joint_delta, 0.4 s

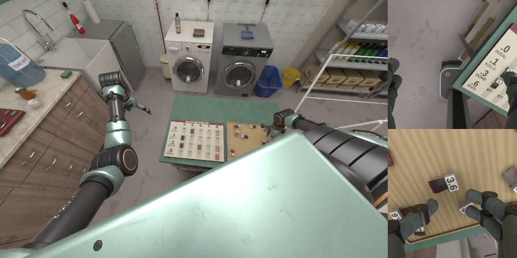R joints -29 61 80 57 -61 43, 247 -624 68, -10 -13 -99, 67 -74 3, 34, tips 0 -27 146, 12 25 146, -12 24 147. L joints 44 -17 60 -12 -105 99, 615 91 251, 0 0 -100, 0 -100 0, 126, tips 0 75 145, 12 -74 147, -12 -74 147. Torso joints 945. Base. Head -24 60. Camera 114 -30 830, 45 -20 -87, -41 -91 0

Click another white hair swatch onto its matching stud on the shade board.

R490507411529588261501t500500500i500500500m500500500 L500501500500500500500 B500500500
